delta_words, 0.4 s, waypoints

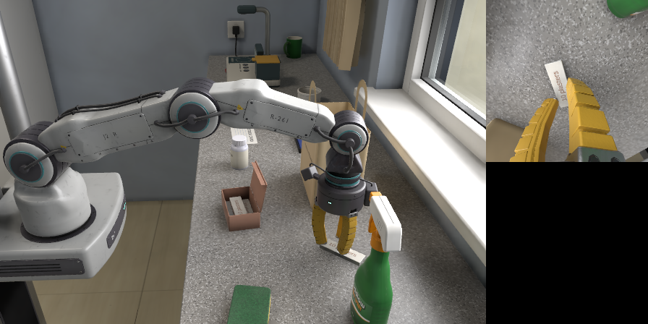R 182 562 672, 1 100 0, -61 0 -79, 31. Camera 589, 0 49 87, 100 1 0

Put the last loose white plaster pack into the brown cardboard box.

R right 8 up 1 near 7 tipaway 0 open 26
